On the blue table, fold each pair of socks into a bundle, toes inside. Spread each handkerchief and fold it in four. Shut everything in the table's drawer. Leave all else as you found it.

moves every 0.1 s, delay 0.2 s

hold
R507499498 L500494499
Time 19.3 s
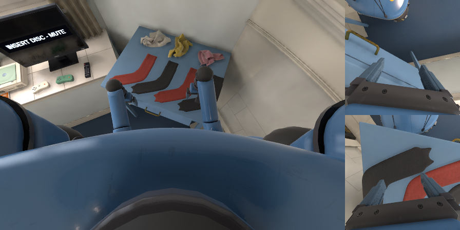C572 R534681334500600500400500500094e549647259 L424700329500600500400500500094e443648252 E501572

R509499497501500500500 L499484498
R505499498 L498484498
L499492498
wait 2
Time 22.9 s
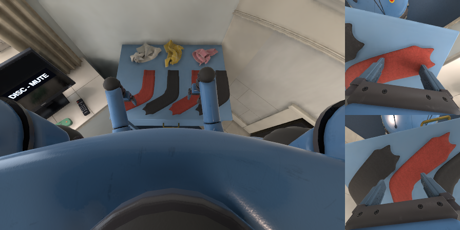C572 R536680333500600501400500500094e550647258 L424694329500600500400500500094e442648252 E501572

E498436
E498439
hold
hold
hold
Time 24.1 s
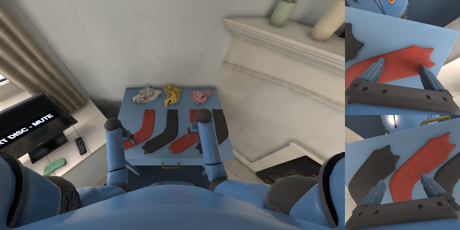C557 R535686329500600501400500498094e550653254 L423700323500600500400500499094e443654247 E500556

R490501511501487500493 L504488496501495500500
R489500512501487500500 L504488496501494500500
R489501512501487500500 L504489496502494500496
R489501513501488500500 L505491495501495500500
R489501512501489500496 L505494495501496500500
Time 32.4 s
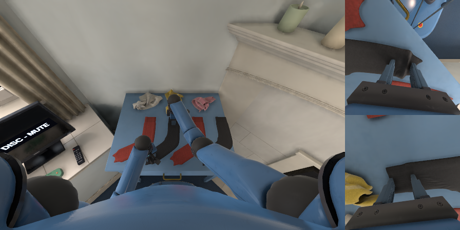C557 R500701365500600500501500400045e531635292 L464701300500600500418500443041e440653225 E500556

hold
L500502500
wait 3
L499503500
hold
hold
L500502500
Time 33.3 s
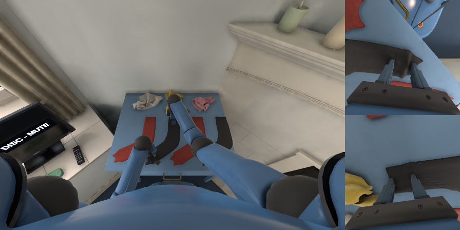C557 R500701365500600500501500400045e531635292 L464701300500600501417501444045e440653224 E500556

hold
L500503500
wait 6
L500502500
hold
hold
L500503500
hold
hold
hold
hold
L500502500
hold
hold
L500503500
hold
hold
hold
R501506499 L500502500
hold
R501505499 L500503500
hold
hold
hold
R501505499499500500492 L500502500499500500492
hold
L500503500
hold
R501505499500500499504
hold
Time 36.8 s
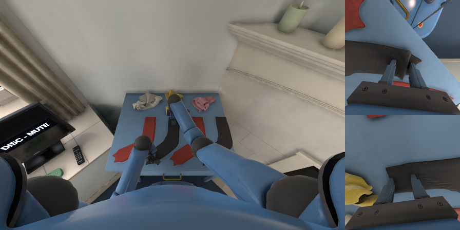C557 R500701365500600500501500400044e531635292 L464701300500600500417500444037e440653225 E500556

R500505499499500500492 L499503500500500500493
hold
hold
L500502500
hold
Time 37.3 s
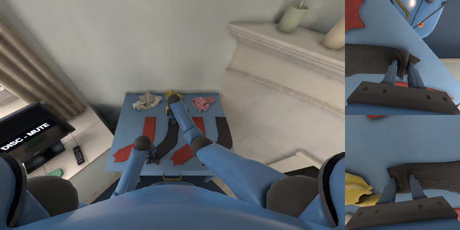C557 R500701365500600500501500400038e530635292 L464701300500600501417501444030e440653224 E500556

L500503500
R501505499500500500493 L500503500499500500492
hold
R501504499499500500497
hold
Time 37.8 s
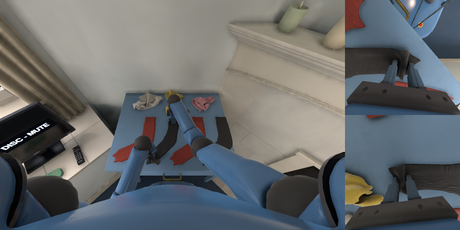C557 R500701365500600501500501400023e531635292 L464701300500600500417500444030e440653225 E500556

R501505500
hold
R501505500500500499494 L499503500500500501492
hold
R501505499499500500500 L499503499499500500500
hold
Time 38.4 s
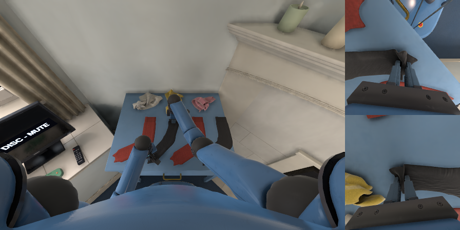C557 R500701365500600501501501400015e531635292 L464701300500600501417500444015e440653225 E500556

R501505500499500500494 L499503500499500500494
hold
R501504499500500500497 L500503499499499501497
L500504499
hold
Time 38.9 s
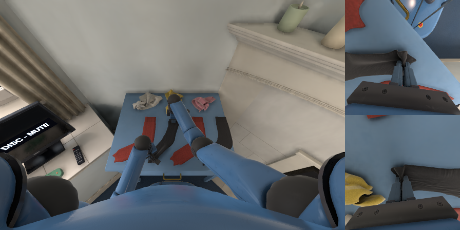C557 R500701365500600500501500400008e531635292 L464701300501600500417501444009e440653225 E500556

hold
L499503499
R500505499499500499490
hold
hold
R501504499 L500504499
